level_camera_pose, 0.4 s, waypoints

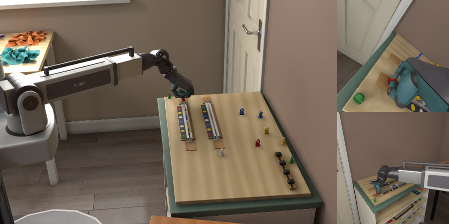R 33 978 1809, -7 100 1, 100 7 -3, 0, tips 18 40 104, 20 54 103, 7 33 70, -8 28 64, -17 31 57. Base. Camera 1793, -2 50 87, 100 3 0
R508744702493600501600507497000t500500500i500500500m500500500r500500500l500500500 B500500500

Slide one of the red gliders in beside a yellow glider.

R508746701491600504600509498000t505528473i507475473m500500501r500500499l501500501
